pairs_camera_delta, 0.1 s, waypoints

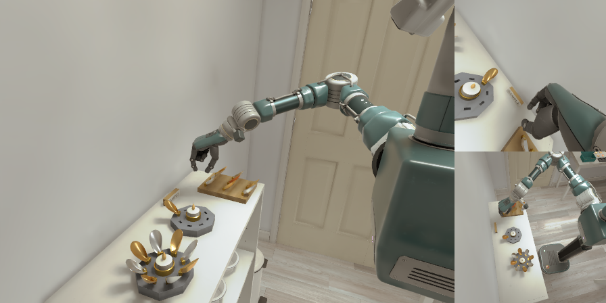R -83 54 885, -19 88 44, -98 -17 -8, 11, tips 15 28 124, 15 65 126, 7 44 74, -10 41 66, -21 39 59. Camera 490, 6 -93 -36

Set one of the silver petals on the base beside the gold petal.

position x=+10 y=-10 z=+28 rotation rx=+2.2 ry=-20.4 rz=-7.2 grip=-1 thumb thumb_x=+0 thumb_y=+0 thumb_z=+0 index index_x=+0 index_y=+0 index_z=+0 middle middle_x=+0 middle_y=+0 middle_z=+0 ring ring_x=+0 ring_y=+0 ring_z=+0 little little_x=+0 little_y=+1 little_z=+0
